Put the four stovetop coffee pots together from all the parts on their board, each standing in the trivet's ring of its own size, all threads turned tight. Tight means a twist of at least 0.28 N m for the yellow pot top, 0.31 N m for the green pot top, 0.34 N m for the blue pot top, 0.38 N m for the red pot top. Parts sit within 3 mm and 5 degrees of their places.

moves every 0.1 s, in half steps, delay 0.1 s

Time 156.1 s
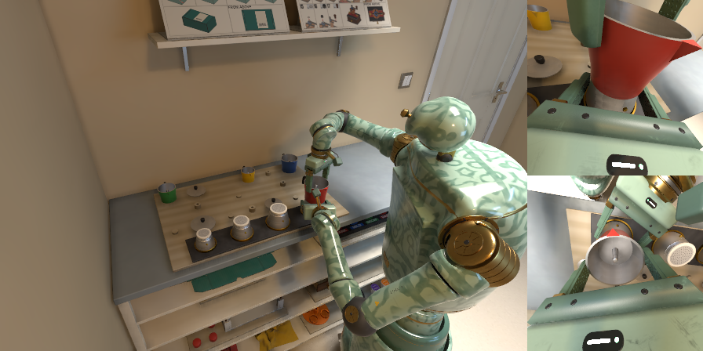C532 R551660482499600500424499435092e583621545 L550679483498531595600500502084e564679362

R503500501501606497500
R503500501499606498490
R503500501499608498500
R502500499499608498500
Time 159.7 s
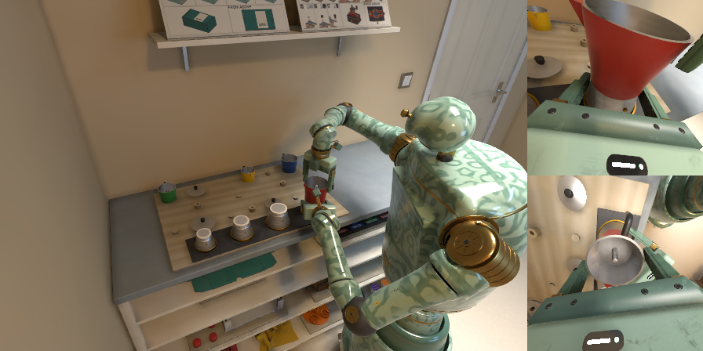C532 R551660482500600500574500433092e584612546 L550679483498531595600500502084e564679362

R502500499500508500500
R502500499500548500500
R501500497500592500500
R501500497500610500500
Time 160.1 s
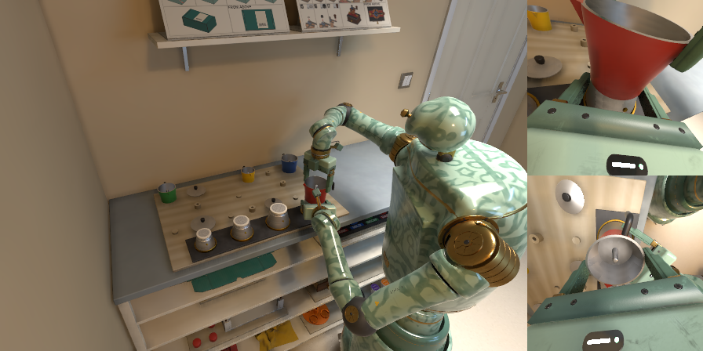C532 R551660482500600500563500422092e584613546 L550679483498531595600500502084e564679362

R500500500500614500500
R500500500500614500500
R500500500502614499500
R500500500502614499500
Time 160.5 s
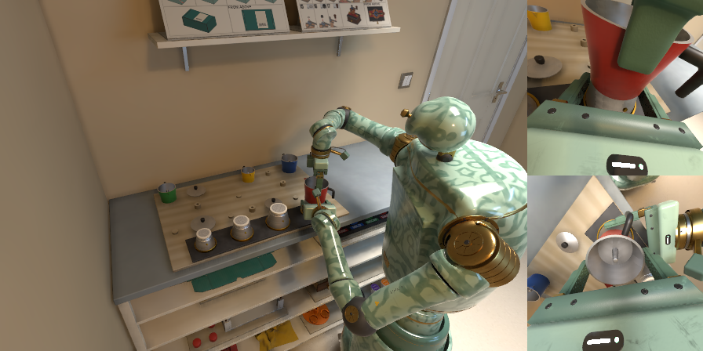C532 R551660482500600500483500401092e584617546 L550679483498531595600500502084e564679362

R500500500502614499500
R501500502502614499500
R501500502500616500500
R501500502500614500500
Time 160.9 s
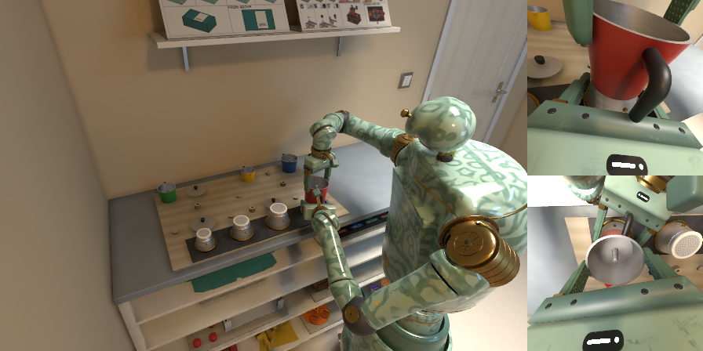C532 R551660482499600500420499440092e583621545 L550679483498531595600500502084e564679362

R501500502502614499500
R503500501499614498500
R503500501500610500500 L499502498
R503500501500586500500
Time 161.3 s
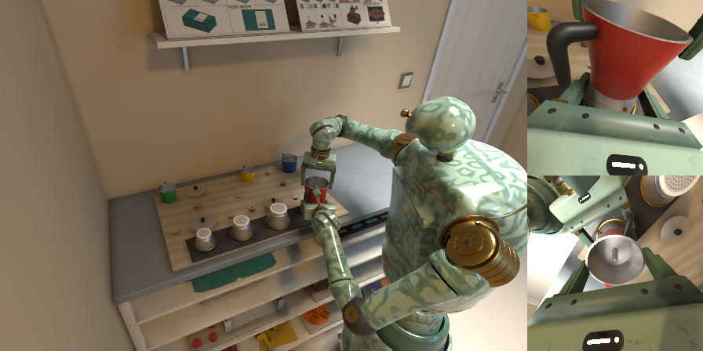C532 R551660482499600500405499532092e581626544 L550679483498530595600501502084e564679362

R503500501499562498500
R503500501499554498500
R503500501500552500500
R503500501500534500500
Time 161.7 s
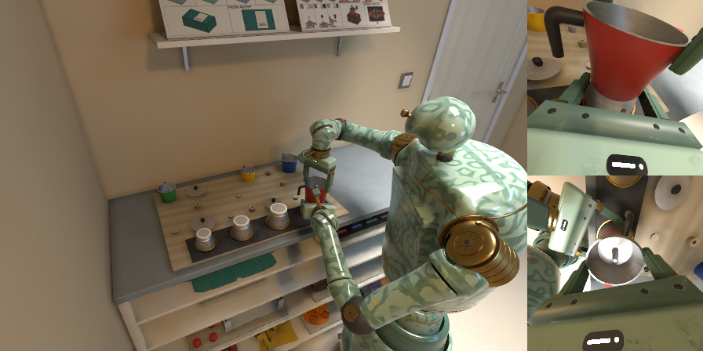C532 R551660482499600500433500574092e581629543 L550678484500530595600500500083e564678362

hold
R503500501
hold
R503500501499506498517 L497510497497494499525
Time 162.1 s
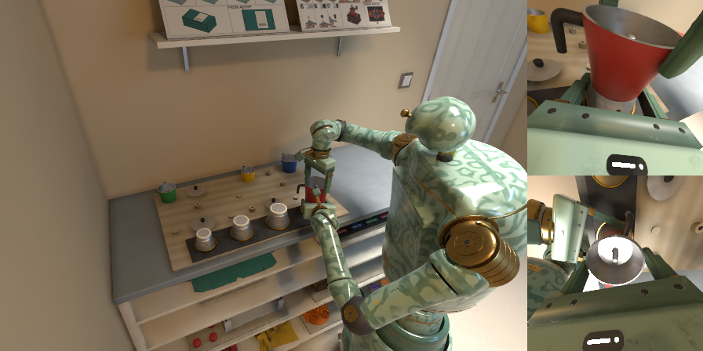C532 R551660482499600500443499582092e581630543 L550678484500530596600501500081e564678362

hold
hold
hold
R502496499 L501496497
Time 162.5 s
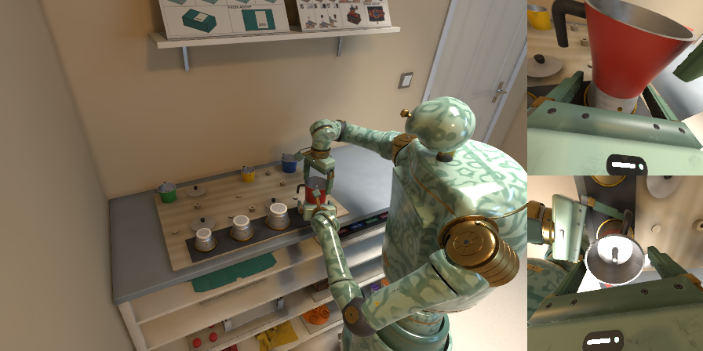C532 R551660482500600500445500583109e581630543 L550680483498530595600500502106e565679362

R500488500 L502490476
R499476498 L501484452
R501472497 L500476432e490490435
R502474499 L502474426
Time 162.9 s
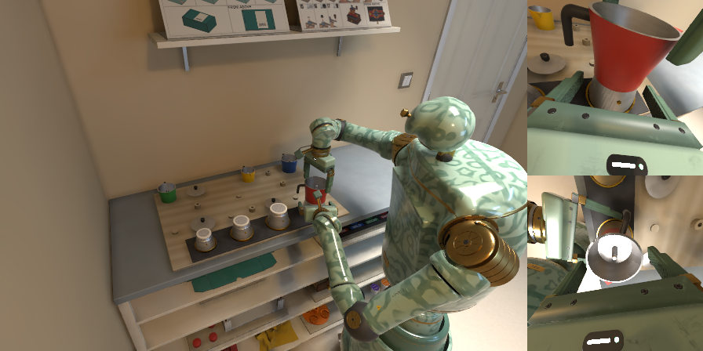C532 R551658482500600500445500584109e580629543 L550678478497531595600500503106e565679357

R502484499 L501484452
L502494484
hold
hold
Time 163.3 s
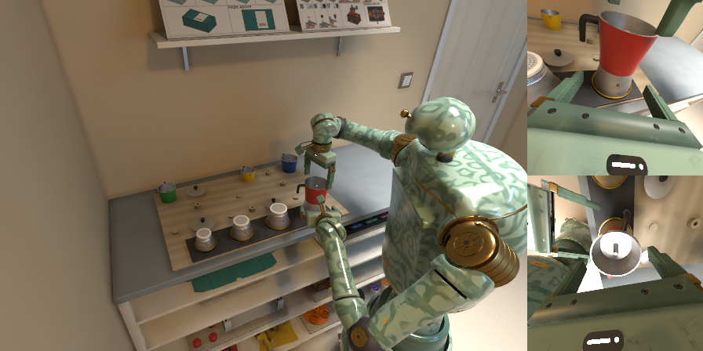C532 R551654482500600500445500584109e580627543 L550674468497531595600500503106e564677347

R500498500
hold
R498494511500488500500 L501498491
R495486532500468500500 L503492473
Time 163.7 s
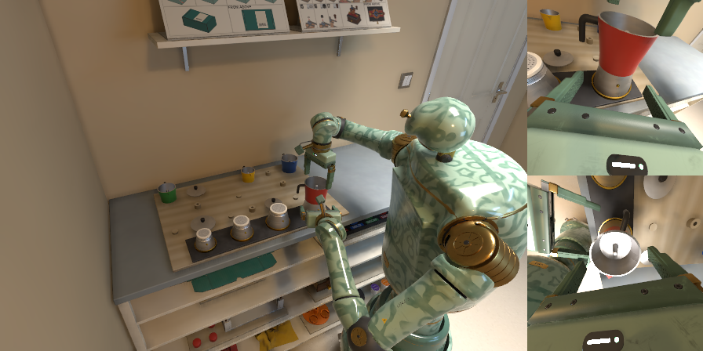C532 R551654482500600500445500584109e580626543 L550674468498531595600500502106e564677347

R491484550500448500500 L502482448
R487490563501434502500 L493468426500498500500
R486500565501424502500 L488458413
R487504563500422500500 L484454408499498498500
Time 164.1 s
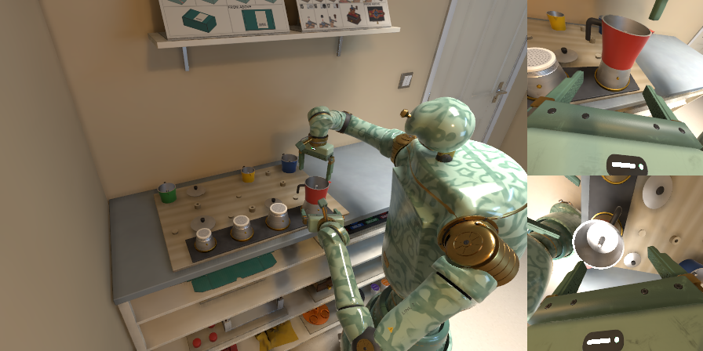C532 R549652490500600500424500565109e587622548 L550672460497531595600501503106e565675337

R488506558502422499496 L483456404
R488508554503420501500 L482456402502498499500
R490508551501420502500 L482454402
R491508550500420500500 L482454402500498500500
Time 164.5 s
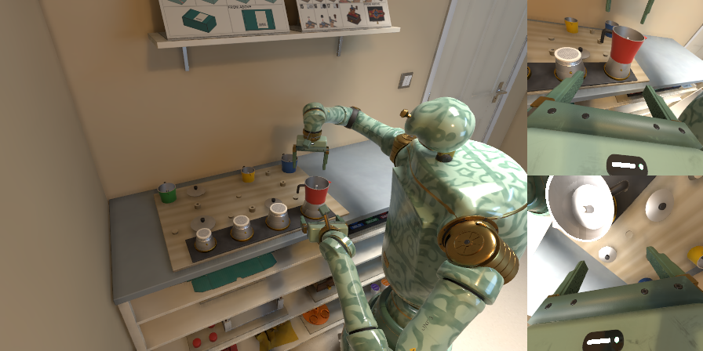C532 R546653505500600500400500504105e596619552 L546661437495531595600500505106e568665318

R491508549500422500496 L481456405500496500500
R490508547501422502500 L480458403
R491508544501422502500 L480458403500498500500
R492510546501420502500 L480456403500498500500
